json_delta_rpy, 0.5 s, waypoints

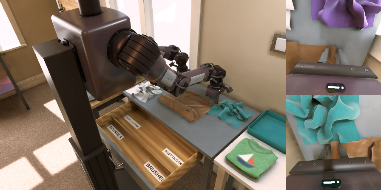R 612 -147 814, 2 0 -100, -100 0 -2, 32. L 607 99 814, 2 0 -100, 100 -1 2, 32. Base. Camera -238 -684 1613, 45 67 -59, 78 -61 -10

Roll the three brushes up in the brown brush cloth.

{"right": {"position": {"x": -0.7, "y": -0.5, "z": -1.3}, "rotation": {"roll": 0.0, "pitch": -0.2, "yaw": 0.0}, "grip": 0.23}, "left": {"position": {"x": -0.7, "y": 0.8, "z": -3.7}, "rotation": {"roll": 0.1, "pitch": 0.2, "yaw": 0.4}, "grip": 0.20}, "base": {"forward": 0.1, "left": -0.1, "turn_left": 0.0}}
